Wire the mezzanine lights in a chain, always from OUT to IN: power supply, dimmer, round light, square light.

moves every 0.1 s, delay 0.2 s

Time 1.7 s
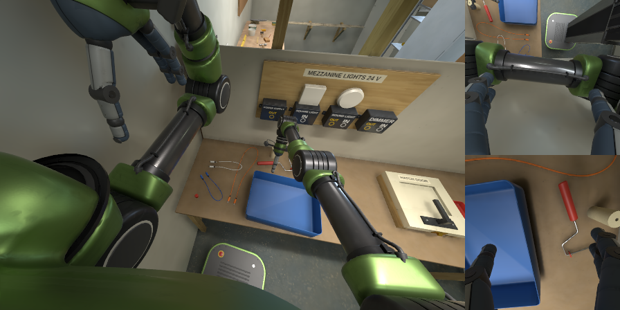C554 R560689377500600500529500596126t500425646i512574647m488574647e560604313 L466538304500600500471500404126t500575645i512426647m488426647e481563348

R500500498 L500501498
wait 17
R499501500501501500500t500501500i500499500m500499500 L499501499t500499500i500501500m500501500
R496503504504504499500t500509500i500491500m500491500 L496503501499500503500t500491500i500509500m500509500
R490506509506508497500t500512500i500488500m500488500 L492507503497500506500t500488500i500512500m500512500
R481509506505513494500t500511499i500489499m500489499 L485512509494501513500t500489500i500511500m500511500
R471510504504519492500t500510499i500490499m500490499 L478517515491501519500t500489500i500511500m500511500
R461514504505526490500t500511500i500489500m500489500 L469521523488502526500t500489500i500511500m500511500
R455516508508531488500t500512500i500488500m500488500 L462523529486504532500t500489500i500511500m500511500
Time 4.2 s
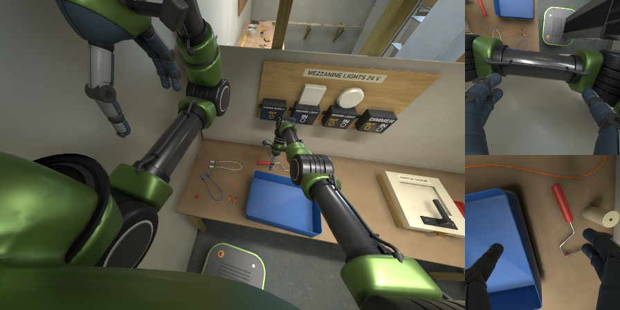C554 R557691380503600505537494593107t500437646i512562647m488562647e558608311 L463540305493600496471495404109t500564646i512438647m488438647e481567348

R452517508509533487500t500512500i500488499m500488499 L457524536485507538500t500489500i500511500m500511500
R453516505509533488500t500512495i500488494m500488494 L454524543484510541500t500489496i500511495m500511495
R457512494508533491500t500512489i500487488m500487488 L455523549483514543500t500489492i500511491m500511491
R461507480507531494500t500513485i500487486m500487486 L458522554483518542500t500487485i500513485m500513485
R466502463505529497500t500511489i500489490m500489490 L464521558484522540500t500488487i500512488m500512488
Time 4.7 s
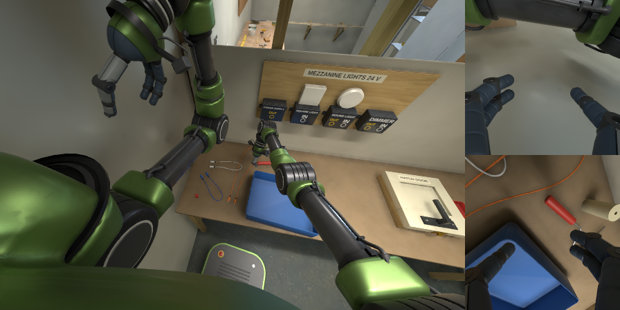C554 R539697382524597509570476567071t500455644i512543645m488543645e546614307 L446549318447582479475461411074t500546645i512455646m488455646e479596343

R470497451504528500500t500511494i500490495m500490495 L470521562484525538500t500489492i500511493m500511493
R472494442503527503500t500510498i500491499m500491499 L477523567484528536500t500490497i500510498m500510498
R473493438502527504500t500506500i500495500m500495500 L483527572484531534500t500494499i500506499m500506499
R474494437501526504500t500505500i500495500m500495500 L492532575483534531500t500495500i500505500m500505500
R473497439501526504500t500505498i500496499m500496499 L499538576482535528500t500498499i500502499m500502499
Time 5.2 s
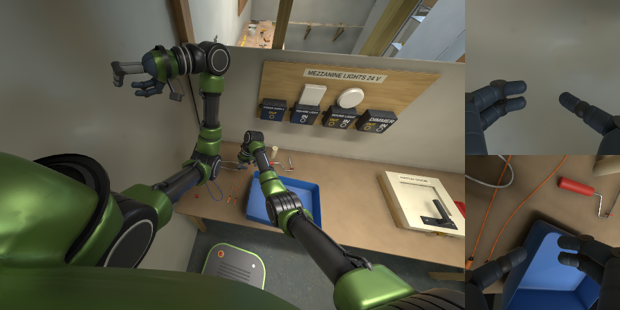C554 R524698368531595503591469528034t500473630i512525631m488525631e541637287 L429557345406532488484428433037t500528630i512474631m488474631e472628325

R473506444501525504500t500502500i500498500m500498500 L508544575481536524500t500491496i500506498m500506498
R473516451500524505500t500505498i500496499m500496499 L515548573480537522500t500498499i500501499m500501499
R474531460499521506500t500500501i500500501m500500501 L523553568480537519500t500493497i500506498m500506498
R474542469498519507500i500501500m500501500 L528558563479536517500t500502502i500499501m500499501
R476548476498516506500t500498501i500501500m500501500 L533562557479535515500
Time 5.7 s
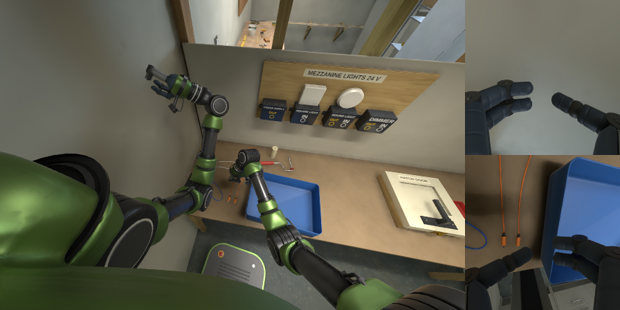C554 R512698343525597495596475491022t500480629i512520630m488520630e542651263 L429572379406495534491408462022t500519627i512481629m488481629e463647303

R479546481499514506500 L537565551478534514500
R484536486499510505500 L541568543478533513500i500499501m500499501
R489525490500507504500 L544570536477532513500
R494514494500504502500 L546572529476531513500
L546573523476531512500
